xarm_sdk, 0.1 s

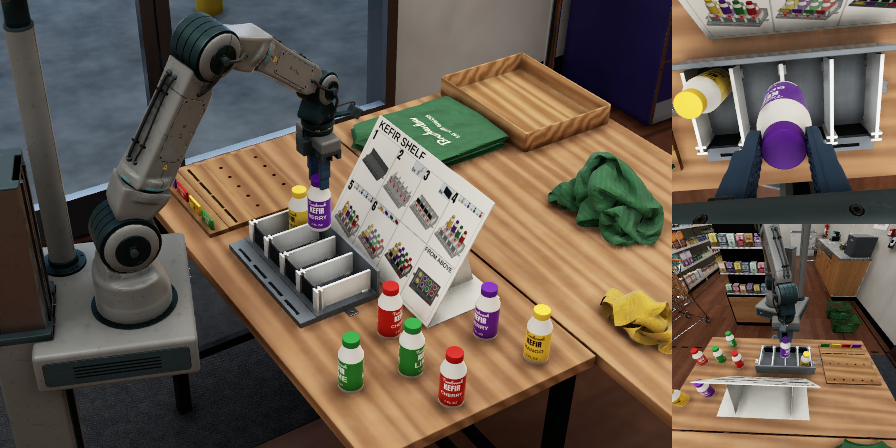R 465 244 219, 0 0 -100, 35 -94 0, 33. Base. Camera 150 -1624 1438, 15 80 -58, 98 -19 0
arm.set_servo_cartesian([464.6, 244.4, 219.0, 179.8, -0.1, 20.6])
arm.set_gripper_position(256)
base.move(0.0, 0.0, 0.0)

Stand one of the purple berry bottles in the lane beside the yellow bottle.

arm.set_servo_cartesian([463.9, 278.3, 179.9, 179.9, -0.2, 20.6])
arm.set_gripper_position(213)
base.move(0.1, 0.0, 0.0)
